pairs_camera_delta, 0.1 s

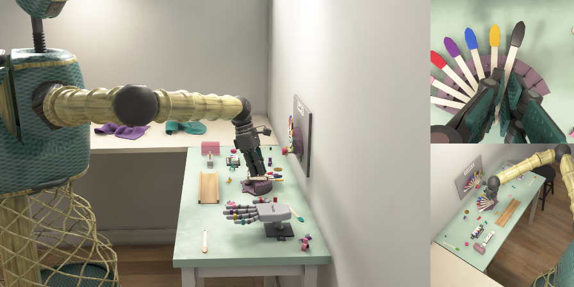R 149 95 1683, 30 94 18, -37 29 -88, 8. Camera 677, -2 -95 -31

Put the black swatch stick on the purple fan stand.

position x=+1 y=+1 z=-1 rotation rx=+0.1 ry=+0.0 rz=-0.2 grip=-2
